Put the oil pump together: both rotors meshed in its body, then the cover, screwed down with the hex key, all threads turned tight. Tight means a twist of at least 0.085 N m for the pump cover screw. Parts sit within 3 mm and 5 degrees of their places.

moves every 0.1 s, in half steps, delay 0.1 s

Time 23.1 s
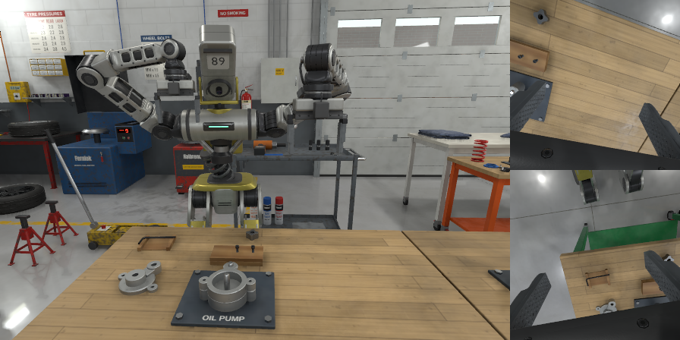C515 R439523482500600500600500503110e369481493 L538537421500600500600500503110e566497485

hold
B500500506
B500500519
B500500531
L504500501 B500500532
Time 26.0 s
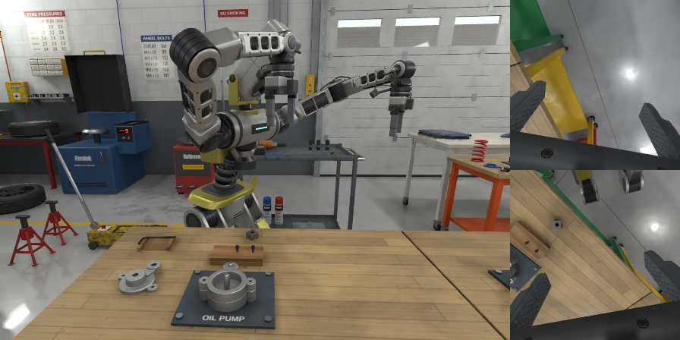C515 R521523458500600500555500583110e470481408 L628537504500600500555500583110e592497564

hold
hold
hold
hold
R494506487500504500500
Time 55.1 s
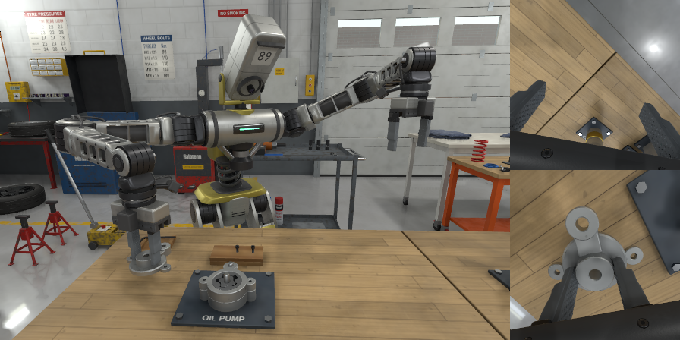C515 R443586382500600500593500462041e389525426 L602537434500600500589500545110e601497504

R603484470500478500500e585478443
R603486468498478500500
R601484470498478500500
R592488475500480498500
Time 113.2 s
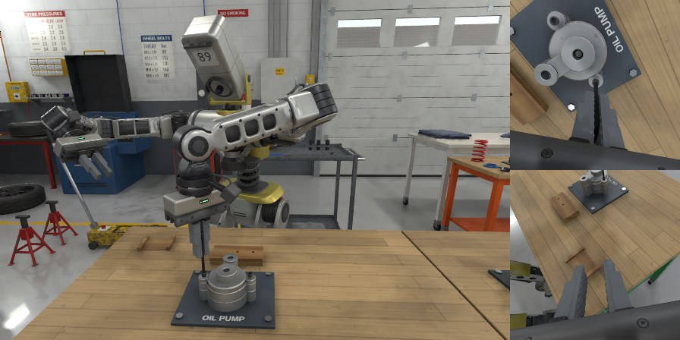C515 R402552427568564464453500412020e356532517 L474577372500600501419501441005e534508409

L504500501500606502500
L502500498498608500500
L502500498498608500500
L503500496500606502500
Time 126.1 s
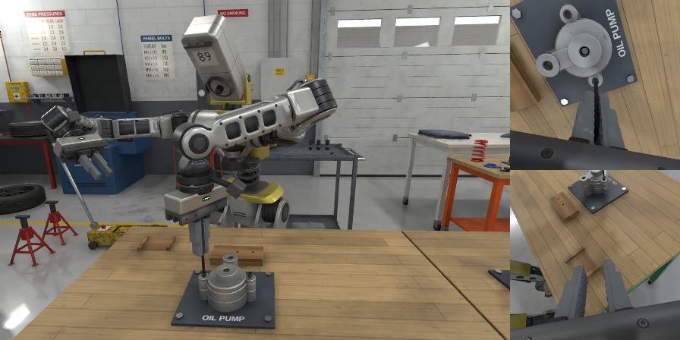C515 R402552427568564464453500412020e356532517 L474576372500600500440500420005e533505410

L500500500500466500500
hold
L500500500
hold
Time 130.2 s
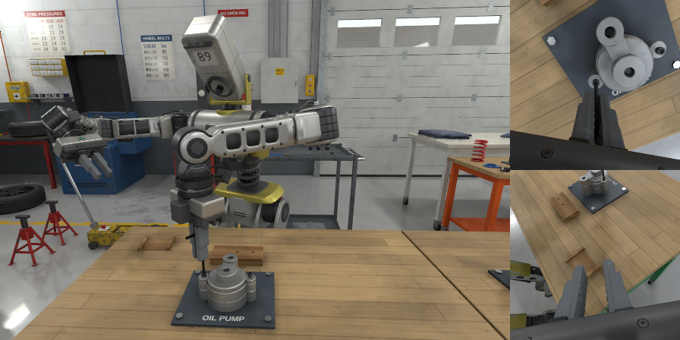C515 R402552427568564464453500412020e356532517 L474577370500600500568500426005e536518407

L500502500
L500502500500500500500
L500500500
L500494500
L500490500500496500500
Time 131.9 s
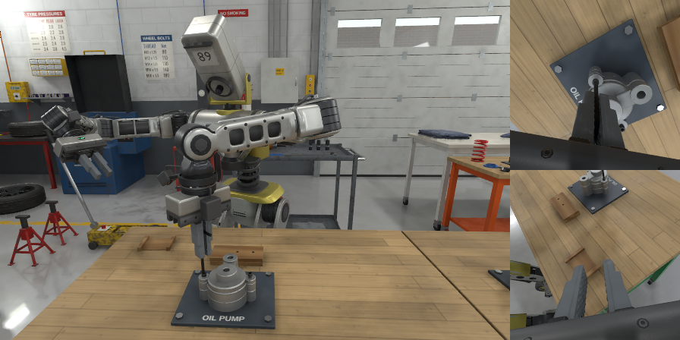C515 R402552427568564464453500412020e356532517 L476576370500600501563499578005e537515408

L501500504500392500500e502490502
L501500504500392500500
L499500504500392500500
L499500504500392500500e496488501
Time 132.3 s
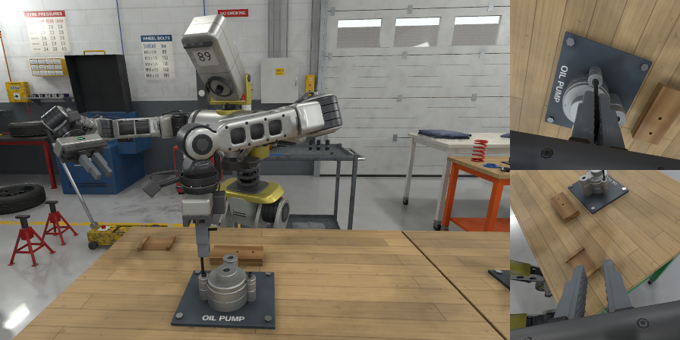C515 R402552427568564464453500412020e356532517 L476576371500600500486500599005e537513408

L497500504500394500500
L497500504500394500500
L498500502500392500500
L496498501500392500500
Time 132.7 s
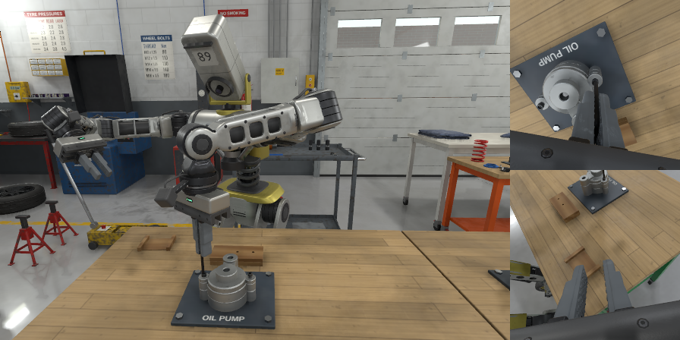C515 R402552427568564464453500412020e356532517 L476576372500600500418500558005e537511408

L494500501500392500500e490484503
L496500499500392500500
L496498499500392500500
L496500497500392500500
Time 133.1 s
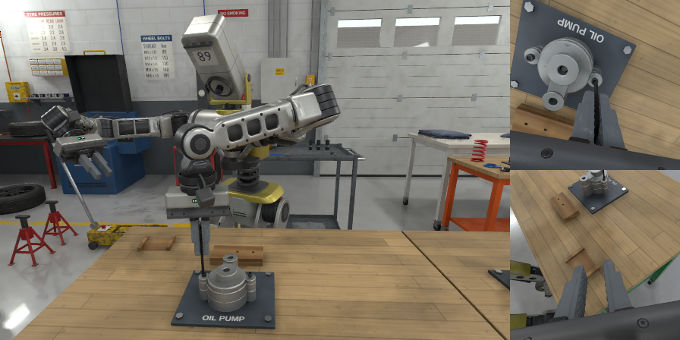C515 R402552427568564464453500412020e356531517 L475576372500600500402500479005e536508409

L498500498500392500500
L498500498500396500500
L498500498500416500500e489486505
L498500498502440500500
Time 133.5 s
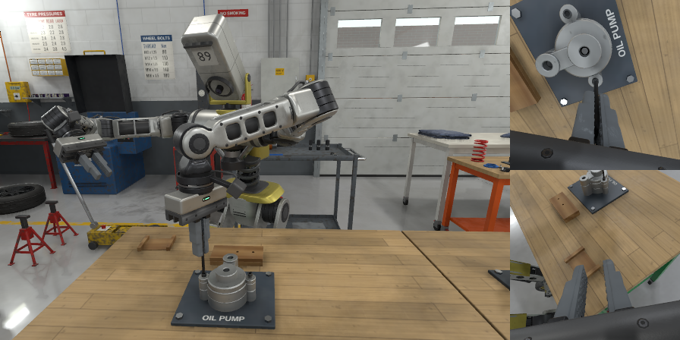C515 R402552427568564464453500412020e356531517 L474576372500600500448500415005e534506409

L500498498500468500500
L500500500500490500500
L500500500500498500500
hold
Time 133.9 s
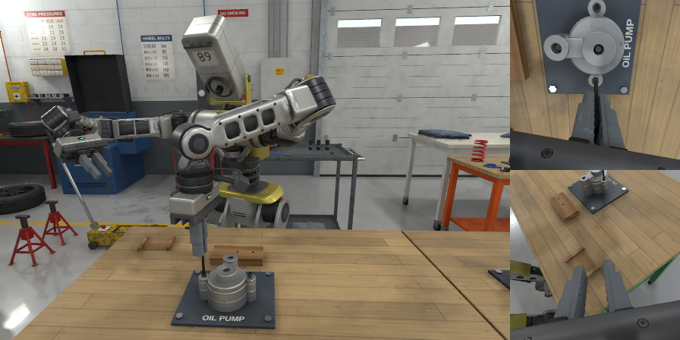C515 R402552427568564464453500412020e356532517 L474576371500600500474500403005e533504410

L500502500
L500504500
L500506500
L500506500
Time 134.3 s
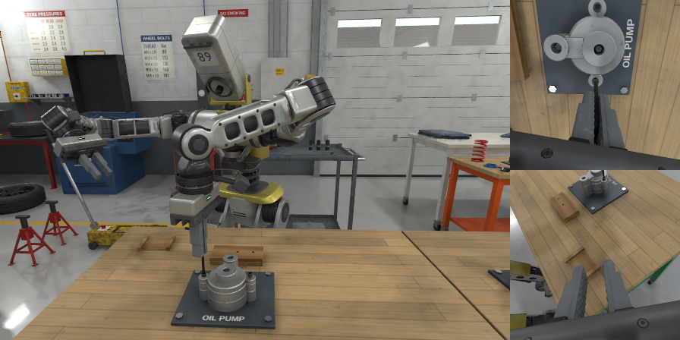C515 R402552427568564464453500412020e356532517 L474576371500600500474500403005e533505410

L500506500
L500506500500506500500
L500502500500514500500
L502500500500530500500
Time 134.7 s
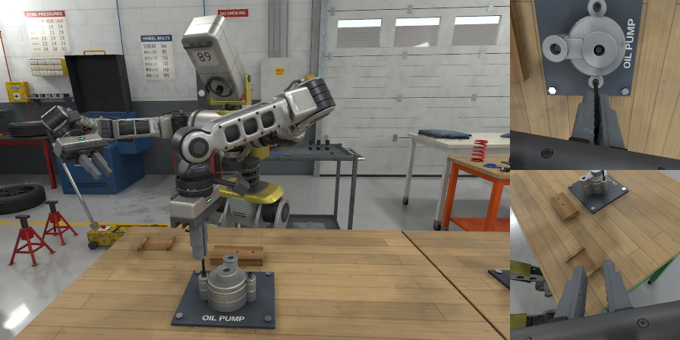C515 R402552427568564464453500412020e356532517 L474577371500600500472500404005e533505410

L502500502500546500500
L502500502500546500500
L502502500500540500500
L502502500500538500500
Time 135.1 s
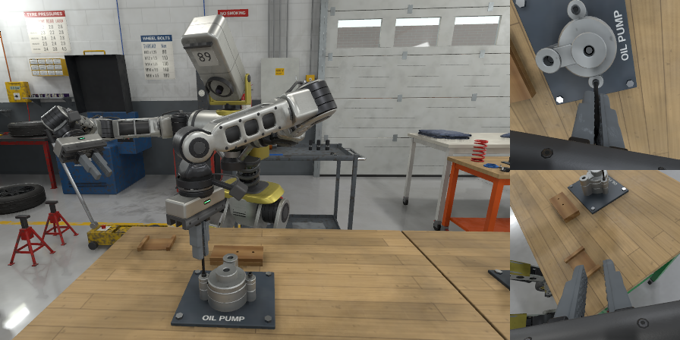C515 R402552427568564464453500412020e356532517 L474577372500600500446500416005e534506409

L502502500500538500500
L502502500500538500500
L502502500500542500500
L502502500500570500500
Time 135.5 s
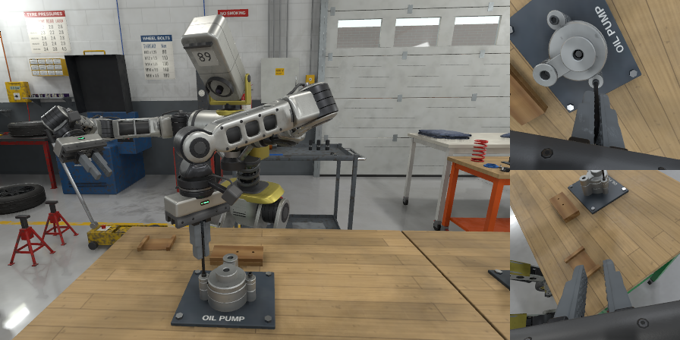C515 R402552427568564464453500412020e356532517 L474577372500600500424500435005e535508409

L502502500498598500500e504504499
L504502501498610500500
L504502499500614500500
L502502498500614500500
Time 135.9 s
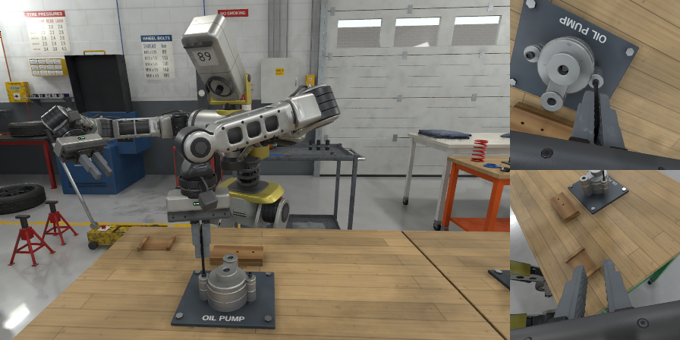C515 R402552427568564464453500412020e356531517 L475577372500600500400500496005e536509409

L503502496500614500500
L503502496500614502500
L501502496500614502500e504506499
L501502496500614500500
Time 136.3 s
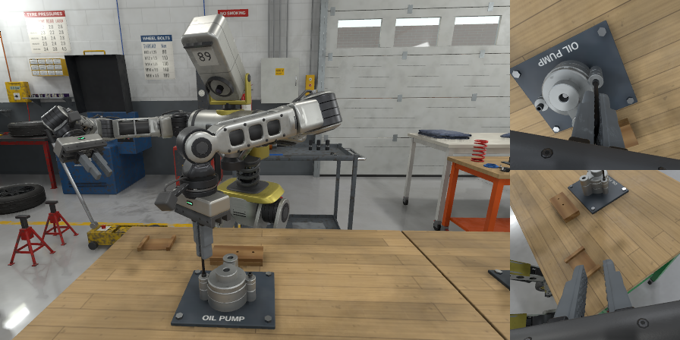C515 R402552427568564464453500412020e356532517 L476578372500600500432500573005e537512408

L499502496500614500500
L499502496500614500500
L497502495502614502500
L496502497502614502500
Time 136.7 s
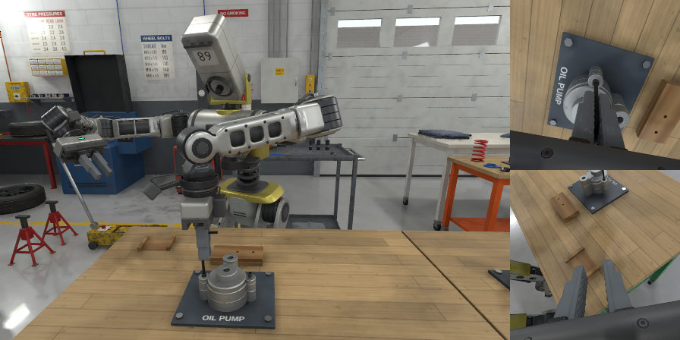C515 R402552427568564464453500412020e356531517 L476578371501600500512500599005e537514408

L496502497500614500500e498504500
L494502499500614500500
L494502499502612500500
L496502499502600500500
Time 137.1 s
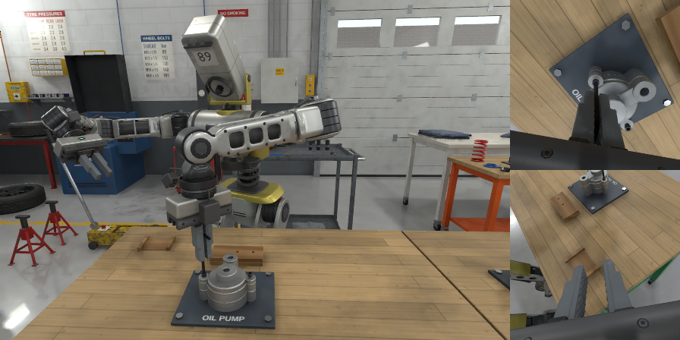C515 R402552427568564464453500412020e356532517 L476578370501600499583500555005e537516407

L496502501502586500500
L496502501500572500500
L498502502500560500500e498498500
L498502502502548500500
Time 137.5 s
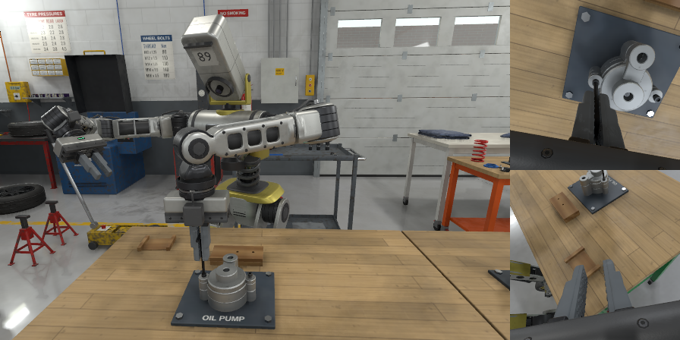C515 R402552427568564464453500412020e356532517 L475578370501600499600499492005e536517407

L498502502502536500500
L500502502500520500500
hold
hold
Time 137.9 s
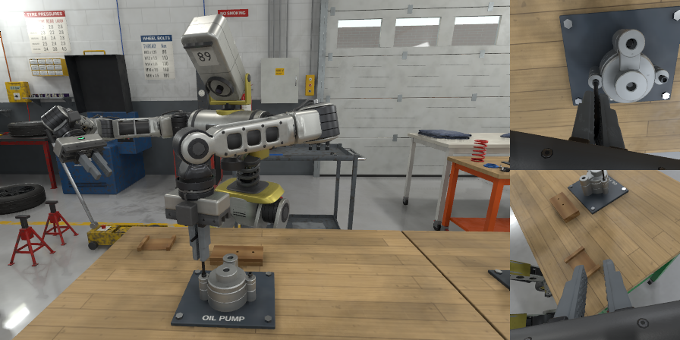C515 R402552427568564464453500412020e356532517 L475578370500600499593499464005e536517407

L500502502502524500505
L498502502502546500500
L498502502502532500500
L500502502500510500500
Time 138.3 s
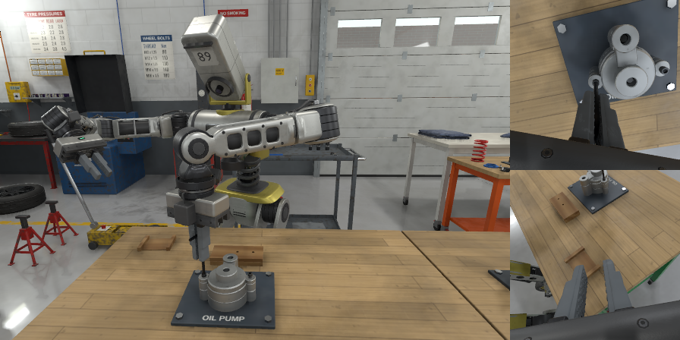C515 R402552427568564464453500412020e356532517 L474578370500600500586500449005e536518407

L500502502500502500500
hold
hold
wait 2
L500502502502524500500
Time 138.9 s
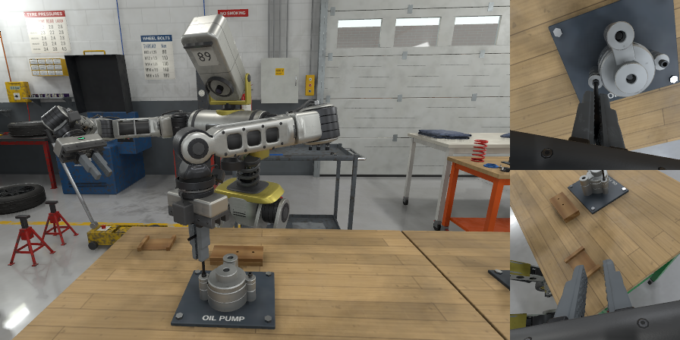C515 R402552427568564464453500412020e356532517 L474578370500600499583500444005e536518407

L500502502502546500500
L500502502500532500500
L500502502500510500500
hold
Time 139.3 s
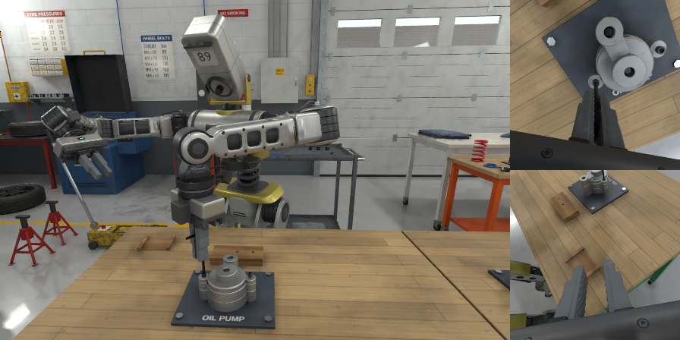C515 R402552427568564464453500412020e356532517 L474578370500600499569500428005e537518407

hold
L500502500502490500490
L500500500502482500500
L500494500500486500500
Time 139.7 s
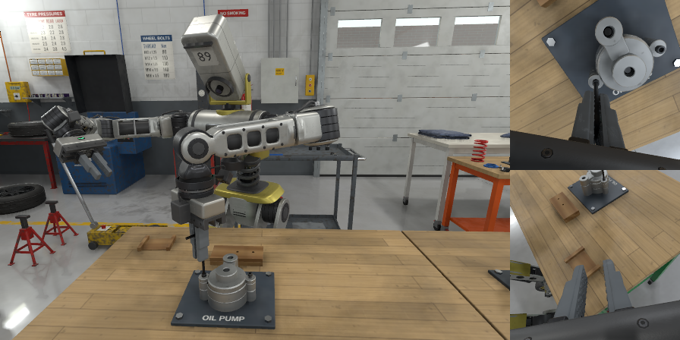C515 R402552427568564464453500412020e356532517 L474578370500600499569500428005e537518407

L500490500500492500500
L500490500500480500500
L500494498500460500500
L502498498500436500500e500488502
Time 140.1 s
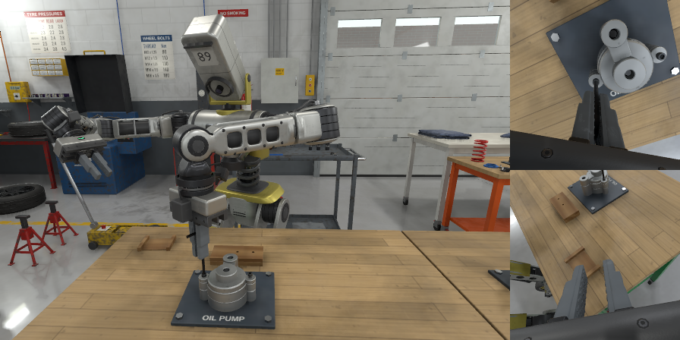C515 R402552427568564464453500412020e356532517 L474576370500600500578500438005e537518407

L504500499500418500500
L502500500500410500500
L502502500500412500500
L502500500500428500500
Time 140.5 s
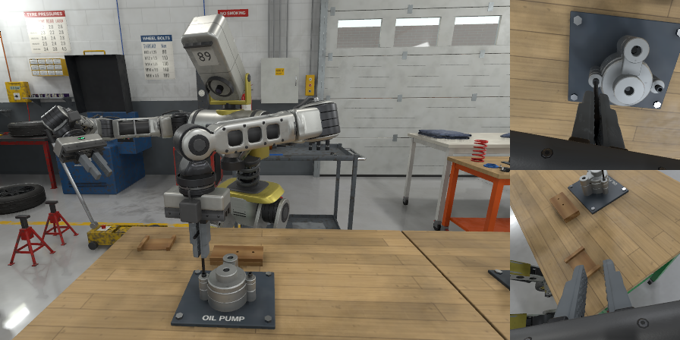C515 R402552427568564464453500412020e356531517 L475576370500600500600500491005e537516407

L502500498500448500500
L502500498500472500500
hold
hold
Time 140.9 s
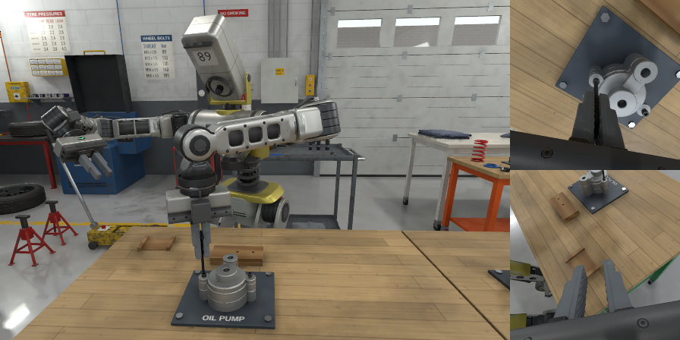C515 R402552427568564464453500412020e356531517 L475576370500600500595500531005e537516407

hold
L500502502
L500504502
L500506500
L500508500
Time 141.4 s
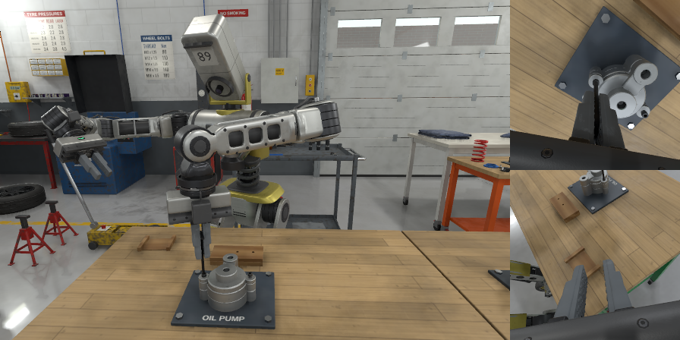C515 R402552427568564464453500412020e356531517 L475577370500600500595500531005e537516407

L500508500500504500500
L500508500500510500500
L500508500500518500500
L500508500500526500500
L500508500500530498500
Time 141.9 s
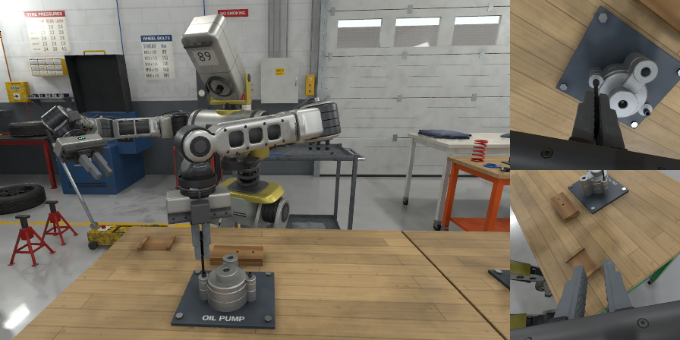C515 R402552427568564464453500412020e356531517 L475577370500600500597500524005e537516407

L500508500500528498500
L500508500500516500500
L500508500500506500500
hold
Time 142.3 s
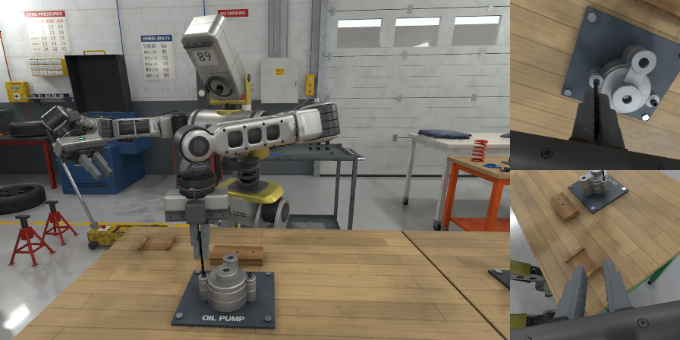C515 R402552427568564464453500412020e356532517 L475577370500600500600500506005e537517407

hold
L502504500
L502498500
L502494500
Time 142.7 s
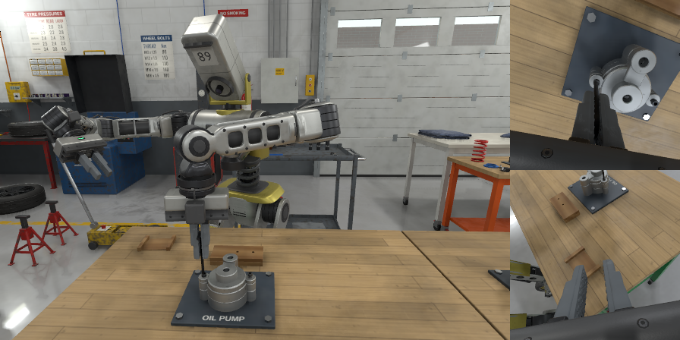C515 R402552427568564464453500412020e356532517 L475577370500600500600500506005e537517407

L500492500500498500500
L500494500500486500500
L500496500500472500500e498490502
L500496500500466500500
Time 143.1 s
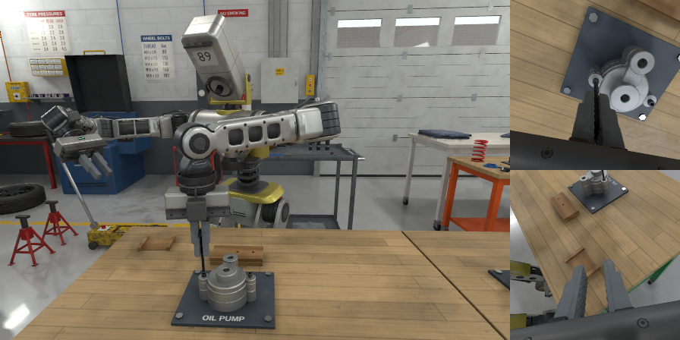C515 R402552427568564464453500412020e356531517 L475575370500600500599500513005e537516407

L500496500500468500500
L500500500500482500500
L500500500500494500500
hold
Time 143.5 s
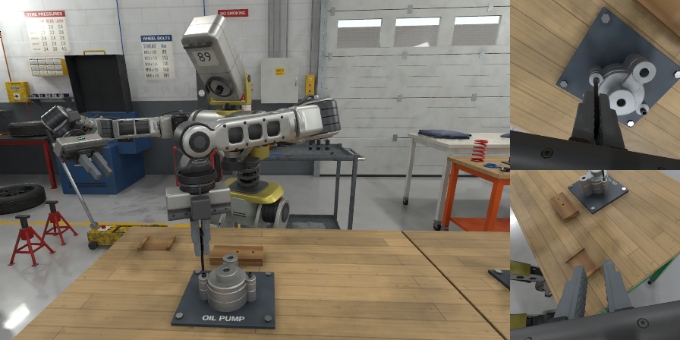C515 R402552427568564464453500412020e356532517 L475575370500600500595500531005e537515407

hold
L502506500
L502512500
L502512500
L502508500
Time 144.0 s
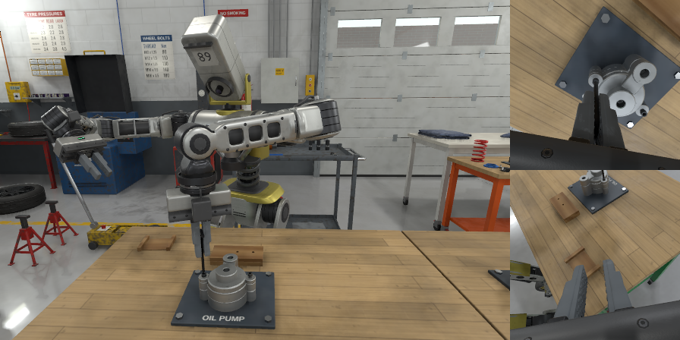C515 R402552427568564464453500412020e356532517 L475576370500600500595500531005e537515407

L500506500
L500508500
hold
hold
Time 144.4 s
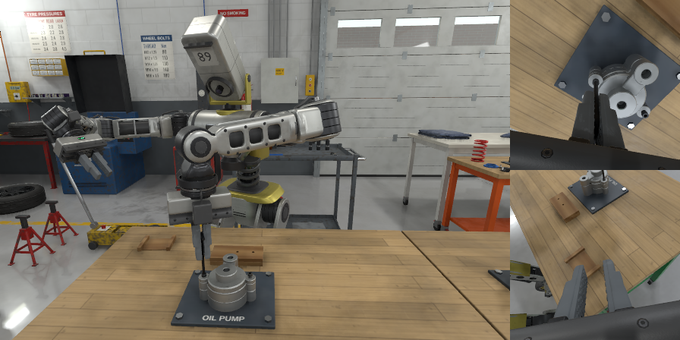C515 R402552427568564464453500412020e356532517 L475577370500600499595500531005e537516407

hold
L500502500502526500505
L498500500502546500500
L498500500500534500500
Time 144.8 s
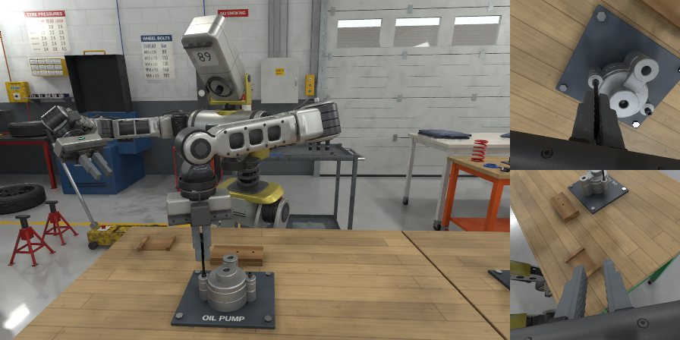C515 R402552427568564464453500412020e356532517 L475578370500600500598500519005e537516407

L500500502
hold
hold
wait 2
L500500500502526498500
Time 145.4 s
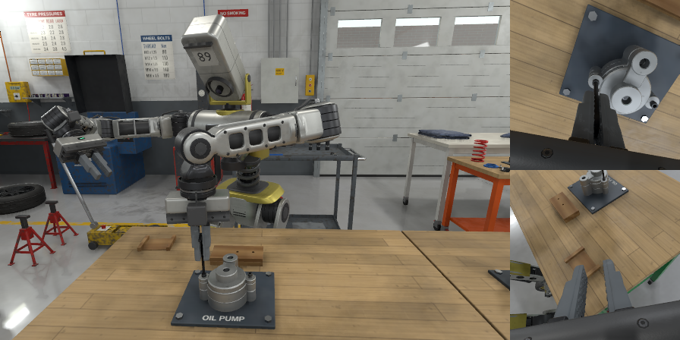C515 R402552427568564464453500412020e356532517 L475578370500600499600500509005e537517407

L498500500502546498500
L500500502500534500500
hold
hold
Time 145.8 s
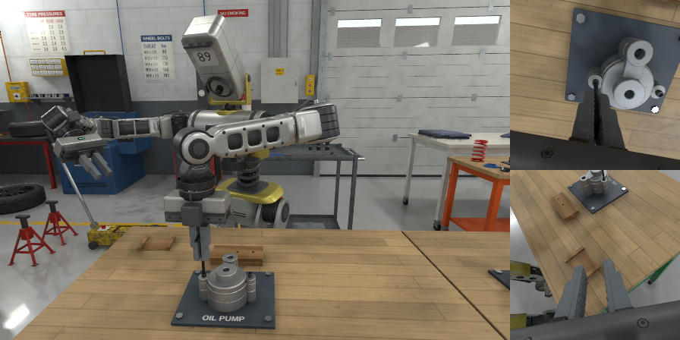C515 R402552427568564464453500412020e356532517 L475578370500600500599500487005e537517407

hold
L500500500502520498490
L500500502502542498500
L500500502500548500500
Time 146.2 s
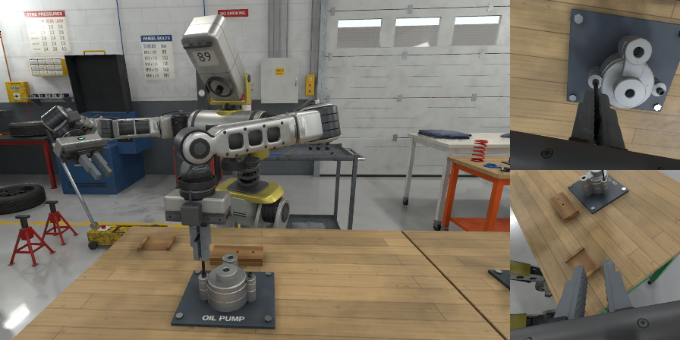C515 R402552427568564464453500412020e356532517 L475578370500600500598500481005e537518407

L500500502500550500500e498496500
L500500502500550500500
L500500502500548498500
L500500502500536498500
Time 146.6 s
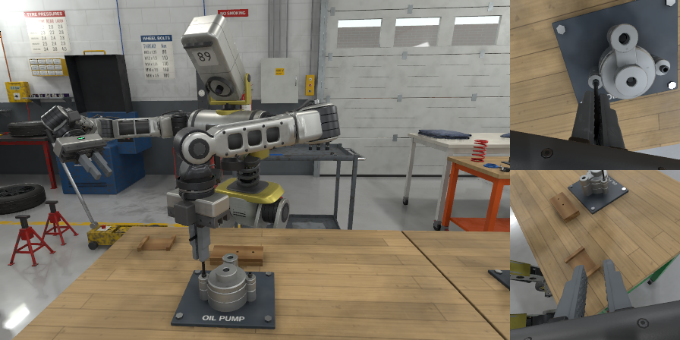C515 R402552427568564464453500412020e356532517 L474578370500600500585500447005e537517407

L500500500500496500500
hold
hold
hold
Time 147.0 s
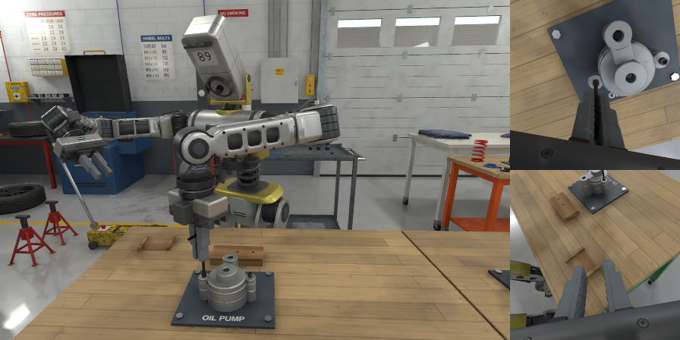C515 R402552427568564464453500412020e356532517 L474578370500600500581500441005e537518407

hold
L500500500500518500505
L500500500500532500500
L500500500500524500500
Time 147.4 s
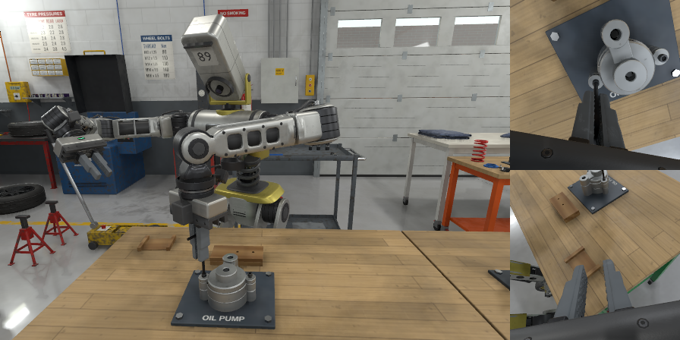C515 R402552427568564464453500412020e356532517 L474578370500600500575500434005e537518407

L502500500500510500505
L502500500500502500505
hold
hold
hold
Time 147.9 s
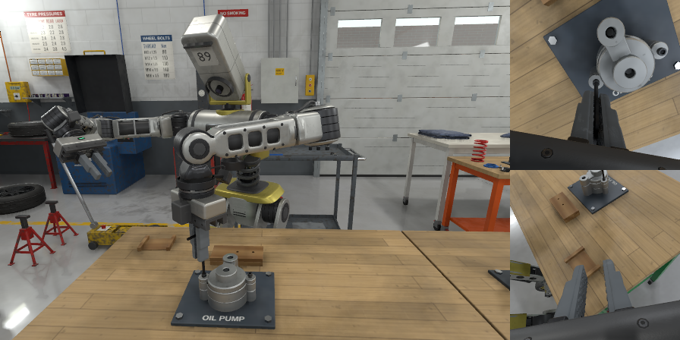C515 R402552427568564464453500412020e356532517 L474578370499600500571501430006e537518407

L502500500498486498490
L502500500498472498500
L502496498500480500500
L500490500
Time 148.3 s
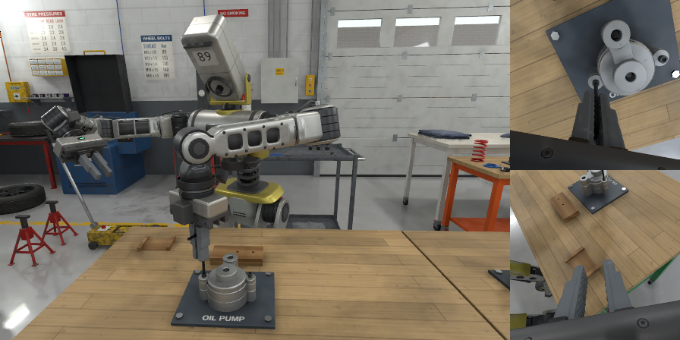C515 R402552427568564464453500412020e356532517 L474578370500600500578500438005e537518407

L500488500
L500488500
hold
hold
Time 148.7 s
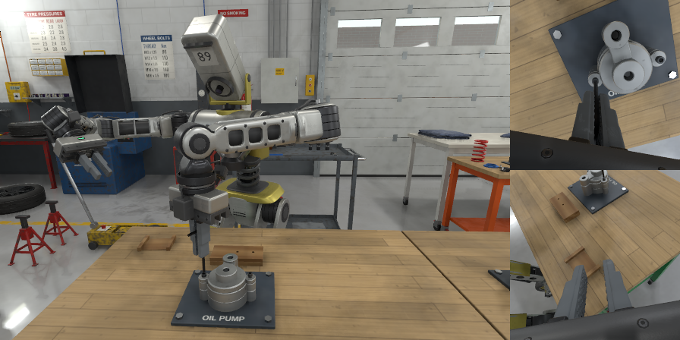C515 R402552427568564464453500412020e356532517 L475575370499600500580500440005e537517407

hold
L500496500
L500492500500498500500
L500488500500490500500
L502486500500478500500
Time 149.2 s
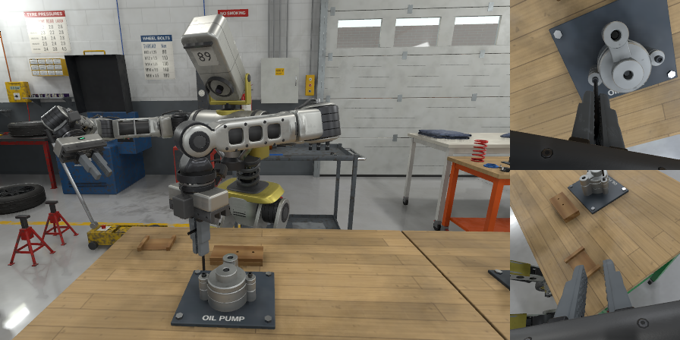C515 R402552427568564464453500412020e356532517 L475574370499600500580500441005e537517407

L506484499500458500500
L508486499500440500500
L510490499500424500500e506486503
L512494500500414500500e508488503
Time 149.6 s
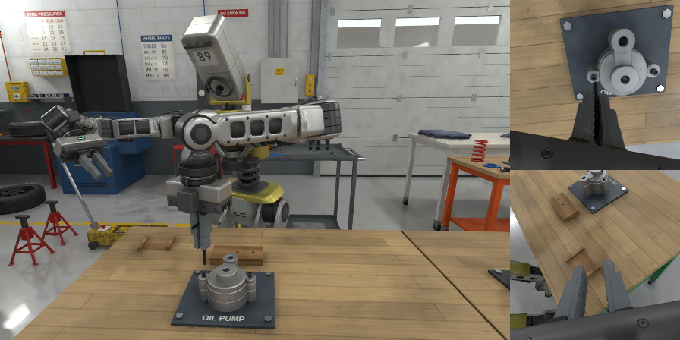C515 R402552427568564464453500412020e356532517 L476571370499600500595501467005e538515408

L512494500500410500500e508490503
L510494499502410500500e506490503
L512496500502408500500
L512498500500408500500
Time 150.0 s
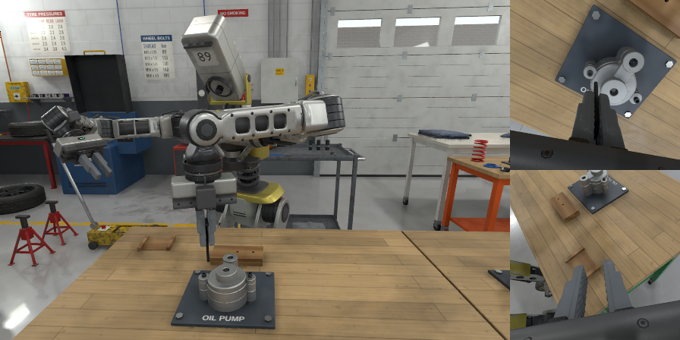C515 R402552427568564464453500412020e356532517 L478570370500600500594500533005e540513408

L512498500500410500500
L512498500500410500500
L514500500500408500500
L514500500500408500500e511490506
